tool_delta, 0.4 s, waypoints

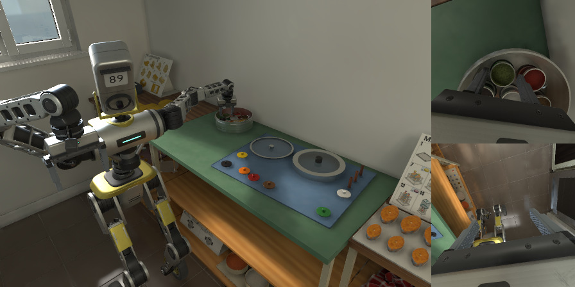R -359 439 630, 0 100 0, -76 0 -64, 110. L 42 762 1737, -4 97 24, 99 0 17, 61. Base. Camera 1641, -2 49 87, 100 4 0

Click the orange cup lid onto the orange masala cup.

R500500500 L441518438498497508500 B500500500
